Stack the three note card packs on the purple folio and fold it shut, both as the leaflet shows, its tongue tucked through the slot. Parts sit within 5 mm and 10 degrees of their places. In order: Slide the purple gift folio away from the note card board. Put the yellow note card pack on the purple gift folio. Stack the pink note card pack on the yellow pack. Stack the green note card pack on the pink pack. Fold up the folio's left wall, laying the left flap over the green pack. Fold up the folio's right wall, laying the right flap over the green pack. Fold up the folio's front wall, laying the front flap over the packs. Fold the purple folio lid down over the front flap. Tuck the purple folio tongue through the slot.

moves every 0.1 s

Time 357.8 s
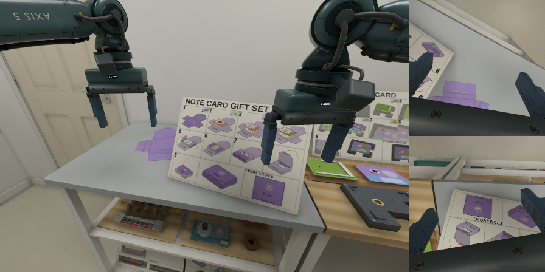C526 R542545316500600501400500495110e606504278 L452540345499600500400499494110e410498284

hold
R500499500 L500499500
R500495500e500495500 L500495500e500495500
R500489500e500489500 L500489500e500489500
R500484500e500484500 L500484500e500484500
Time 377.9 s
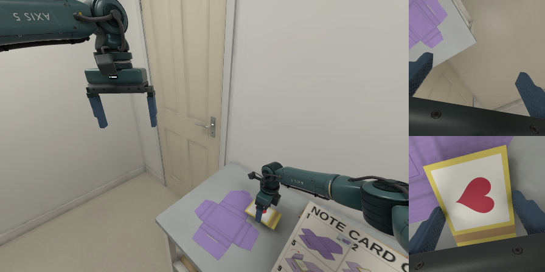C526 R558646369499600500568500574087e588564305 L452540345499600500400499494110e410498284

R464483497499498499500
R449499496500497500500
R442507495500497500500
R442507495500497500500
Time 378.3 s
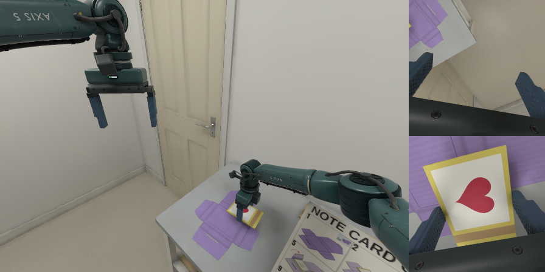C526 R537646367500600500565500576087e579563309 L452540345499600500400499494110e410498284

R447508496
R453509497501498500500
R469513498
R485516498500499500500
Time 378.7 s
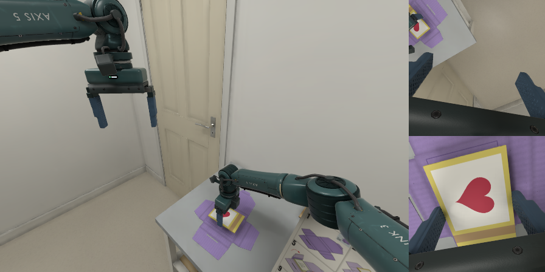C526 R520650366500600500563500578087e564567311 L452540345499600500400499494110e410498284

R495511499
R498504500
hold
hold
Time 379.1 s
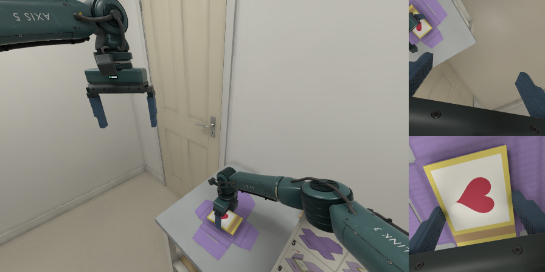C526 R519652366500600500563500578087e562569311 L452540345499600500400499494110e410498284

R501505500
R501509500
R500507499
hold
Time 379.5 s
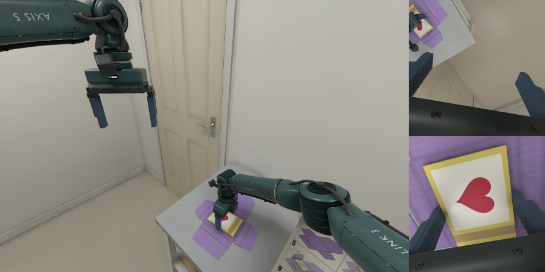C526 R519655366500600500563500578087e561570311 L452540345499600500400499494110e410498284

hold
hold
R500500500500501500510
R500500500500501500509
hold
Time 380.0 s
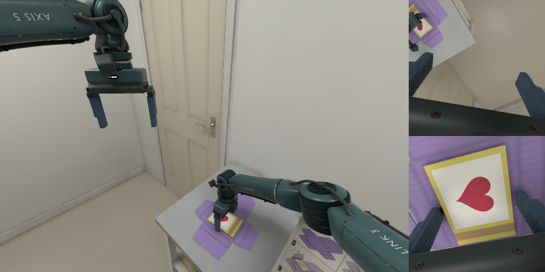C526 R519655366500600500563500577096e561570311 L452540345499600500400499494110e410498284

hold
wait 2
R500487500500500500510
R503474501
R518468503500501500500
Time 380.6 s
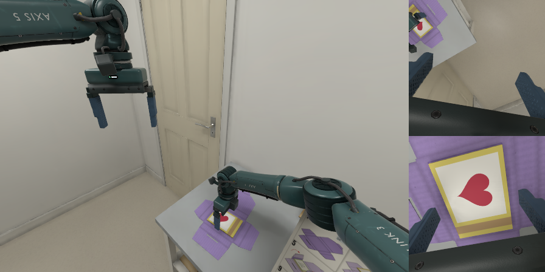C526 R520650366500600500563500577106e564567311 L452540345499600500400499494110e410498284

R535470504499502500500
R551477506500503500500
R560485506500503500500
R564489506e538488489
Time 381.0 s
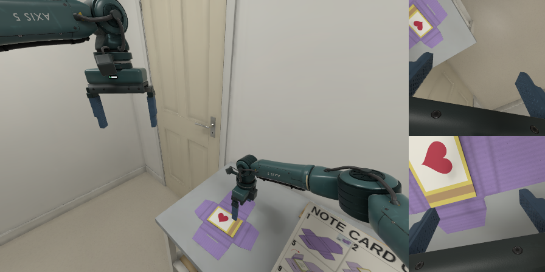C526 R539639368500600500566500575106e580560309 L452540345499600500400499494110e410498284

R564489505499502500500
R564490501500503500500
R566492497500503500500
R565494491500503500500
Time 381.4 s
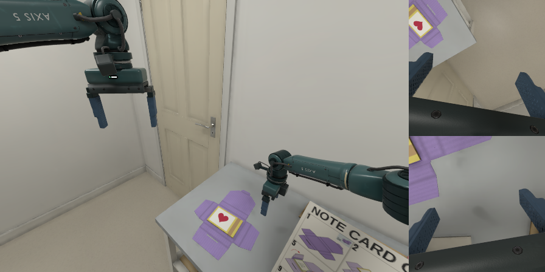C526 R568635369500600500569500573106e595556303 L452540345499600500400499494110e410498284

R563496485
R562498479500502500500
R559500475500502500500
R558502470500502500500
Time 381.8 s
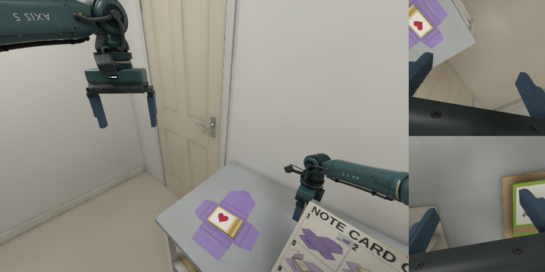C526 R594634360500600500571500570106e611555291 L452540345499600500400499494110e410498284

R556503466499502500500
R555503464499502500500
R554503463
R555504463500501500500
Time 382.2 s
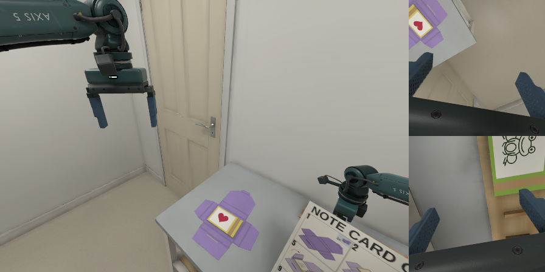C526 R618635345500600500573500569106e622553275 L452540345499600500400499494110e410498284

R555504463500502500500
R554504464
R553504464500502500500
R553504464
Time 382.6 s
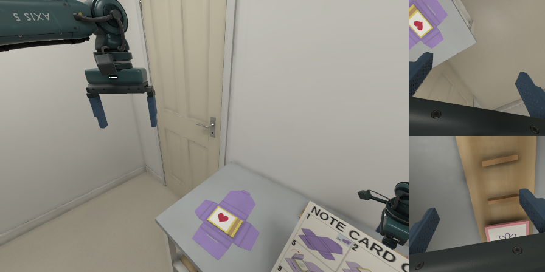C526 R642637330500600500574500567106e629552262 L452540345499600500400499494110e410498284

R554504464500502500500
R552504465
R547505468
R535509477500501499500
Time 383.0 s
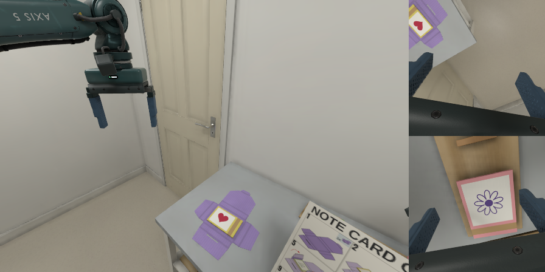C526 R664639315499600500576500566106e630552256 L452540345499600500400499494110e410498284

R521512487
R509509494
hold
hold
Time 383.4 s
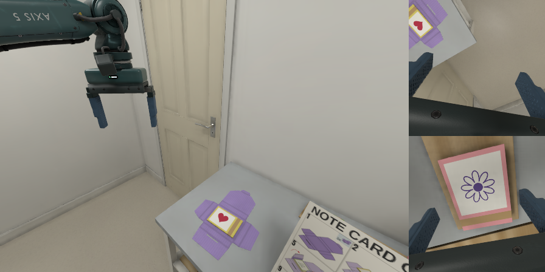C526 R670643311500600500576500565106e630554257 L452540345499600500400499494110e410498284

hold
hold
R502510501
R504520502
R503523502e493513519
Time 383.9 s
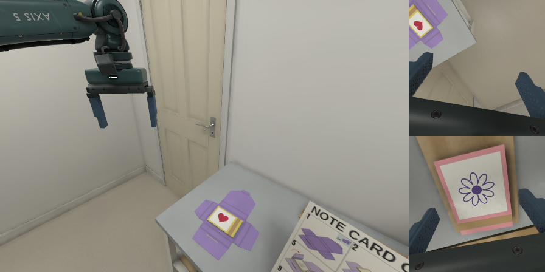C526 R671647311500600500576500565106e629556260 L452540345499600500400499494110e410498284

R501519501
R500510501500500500500
hold
hold
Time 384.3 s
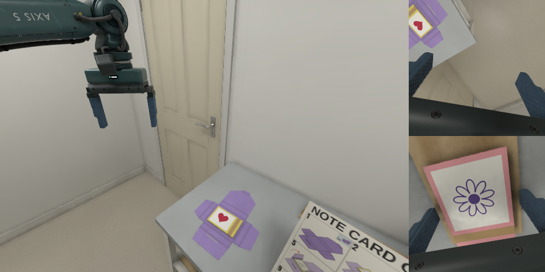C526 R671652312500600500576500565106e627559264 L452540345499600500400499494110e410498284

R500500500500500500476
hold
hold
hold
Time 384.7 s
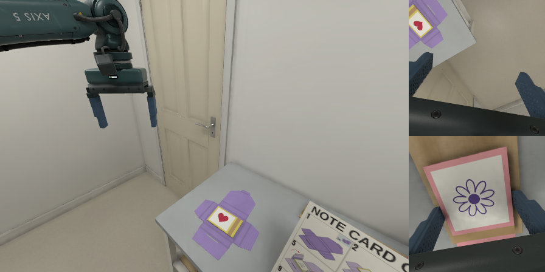C526 R671652312500600500576500565090e627559264 L452540345499600500400499494110e410498284

hold
hold
R500501500500500500494
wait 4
R500491500
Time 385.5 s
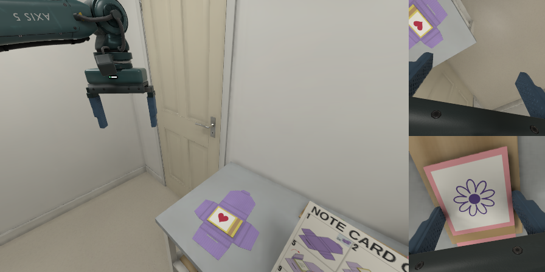C526 R671652312500600500576500565087e627559264 L452540345499600500400499494110e410498284

R500481500
R500472500
R500468500
R500471500
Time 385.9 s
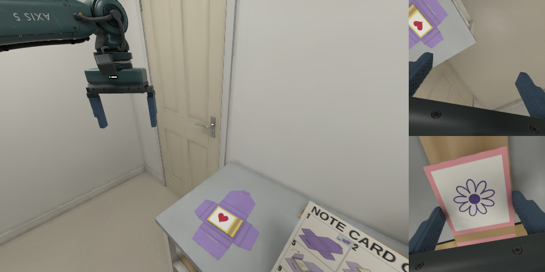C526 R671640312500600500576500565087e630553258 L452540345499600500400499494110e410498284

R500480500
R500489500
hold
hold
hold
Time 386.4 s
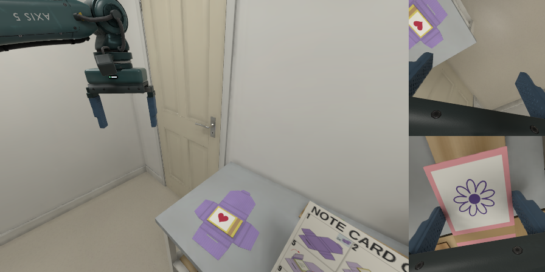C526 R671636311500600500576500565087e630551255 L452540345499600500400499494110e410498284

B502502502
B509508506
B518517513
B527525518
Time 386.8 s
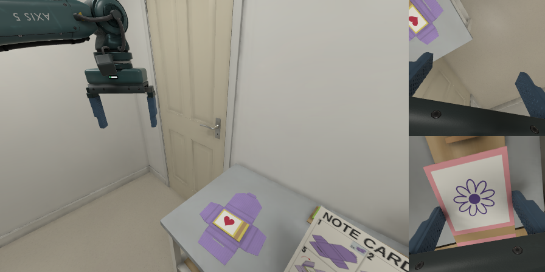C526 R671636312500600501576500565087e631551253 L452540345499600500400499494110e412498283

B532529522
B532530523
B529527521
B523522516
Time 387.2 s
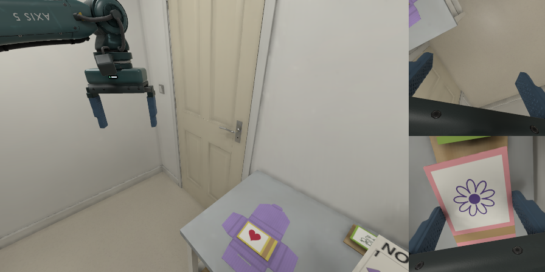C526 R671636311500600500576500565087e632551253 L452540345500600500400500494110e412498283

B515514511
B506506504
hold
hold
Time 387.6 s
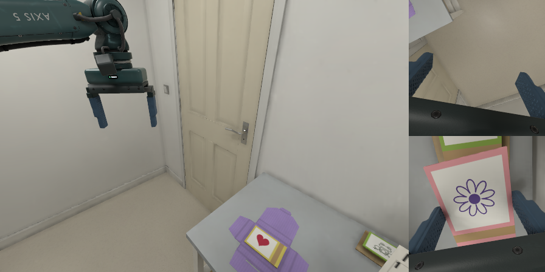C526 R671636312500600500576500565087e630551256 L452540345499600500400499494110e410498284

hold
hold
hold
hold
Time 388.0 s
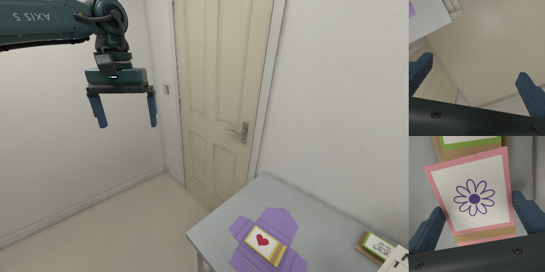C526 R671636312500600500576500565087e631551255 L452540345499600500400499494110e410498284

R498500501
R489499506
R478498512
R465498518500499500500
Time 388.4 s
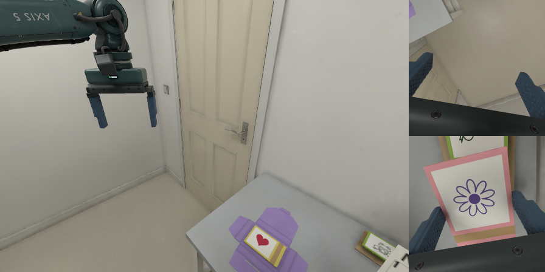C526 R665635315500600500576500565087e631550255 L452540345499600500400499494110e410498284

R455498523
R449498527500499500500
R446497529
R444498528500498500500
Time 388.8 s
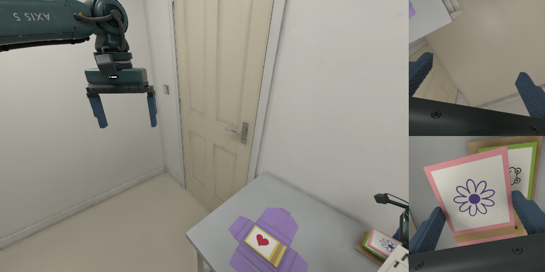C526 R642634327500600500575500566087e630550257 L452540345499600500400499494110e410498284

R443499527
R443500525
R443501522500499501500e491502525
R442503519500498501500e490502524
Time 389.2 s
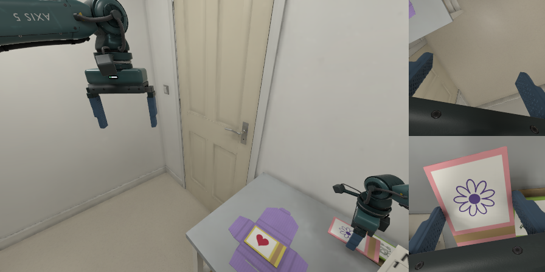C526 R617635337500600500573500568087e627552266 L452540345499600500400499494110e410498284

R440504516e488502527
R440507512500499500500
R440508509500499500500
R439511505500498500500
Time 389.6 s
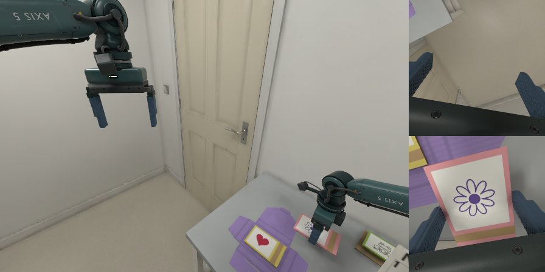C526 R591637342500600500572500569087e621553277 L452540345499600500400499494110e410498284

R439512502
R440512500500499500500
R440513500500499500500
R443514499500499501500
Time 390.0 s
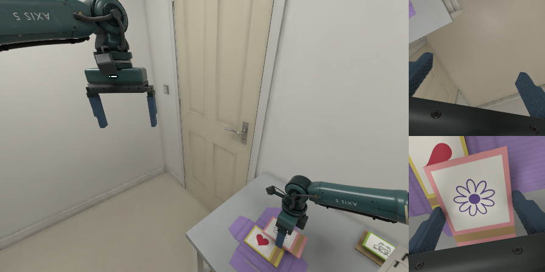C526 R568642342501600500571500570087e612557289 L452540345499600500400499494110e410498284

R450516499500499501500
R468518500e479509517
R485519500500499500500
R496512500
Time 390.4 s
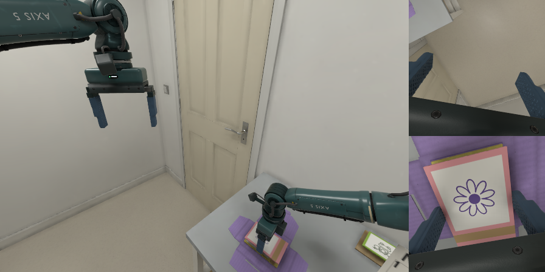C526 R553651342500600500570500572087e603562296 L452540345499600500400499494110e410498284

R499505499
hold
hold
R501505502
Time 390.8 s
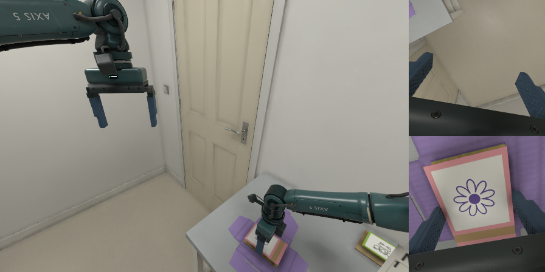C526 R553651342500600500570500572087e603563296 L452540345499600500400499494110e410498284

R501510503
hold
hold
R500500500
hold
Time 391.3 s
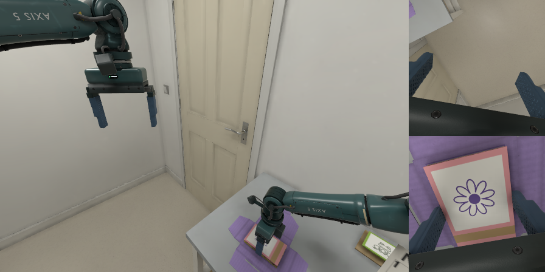C526 R553654342500600500570500572087e602564297 L452540345499600500400499494110e410498284

R500500500500500500510
R500500500500500500509
hold
hold
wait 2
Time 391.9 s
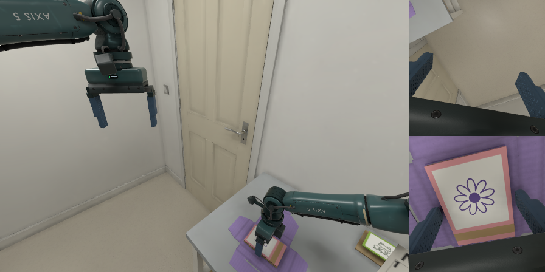C526 R553654342500600500570500572096e602564296 L452540345499600500400499494110e410498284

R500487500500500500508
R504475500500501500500
R519470501500502500500
R536474500500502500500
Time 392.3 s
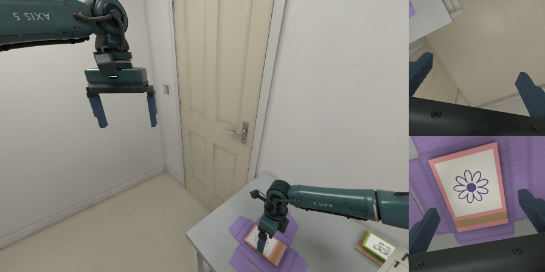C526 R556645342500600500571500571104e606560294 L452540345499600500400499494110e411498284

R550480500500502500500
R558486500500502500500
R562489500499503500500
R563490500
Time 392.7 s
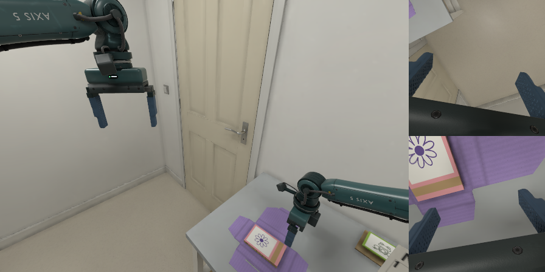C526 R580638342500600500573500568104e617555283 L452540345499600500400499494110e410498284

R562491499500502500500
R561492497500503500500e514492479
R562495495500503500500e512493480
R563497494500503499500e510496481
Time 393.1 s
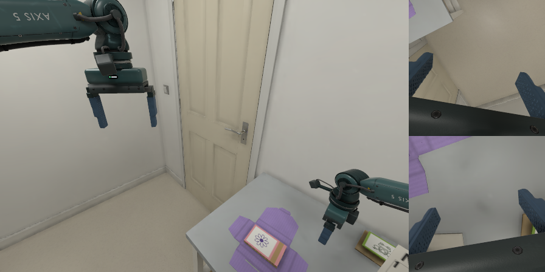C526 R607635341499600500576501565104e624552273 L452540345499600500400499494110e410498284

R562500491500503499500e508498483
R561502489500504500500
R560506486500504500500
R559508484500503499500
